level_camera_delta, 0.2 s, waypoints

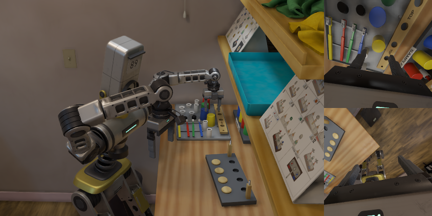R -5 701 1086, 0 100 0, -52 0 -85, 110. L 279 976 1895, 0 100 -1, 99 0 13, 64. Base. Camera 1932, 0 46 89, 100 1 0

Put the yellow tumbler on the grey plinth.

R500500500 L498524514500500500500 B500500500
